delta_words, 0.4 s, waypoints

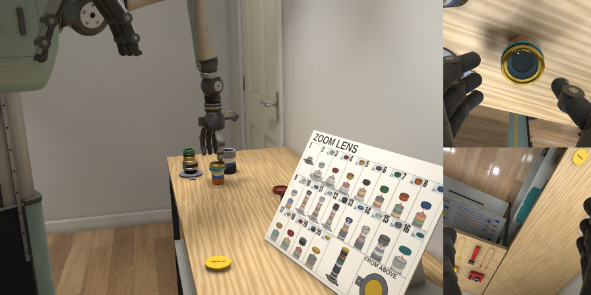R -214 15 752, 0 100 0, 77 0 64, 126, tips 0 -75 145, 23 74 147, 0 74 147, -23 74 147. L -42 402 1540, -1 100 0, 38 0 -92, 73, tips 0 46 145, 23 -45 146, 0 -45 147, -23 -45 147. Base. Camera 1363, -1 24 97, 100 5 0

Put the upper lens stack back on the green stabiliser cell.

R left 1 L right 5 down 7 near 5 tipaway 0 open 1t500500500 B500500500
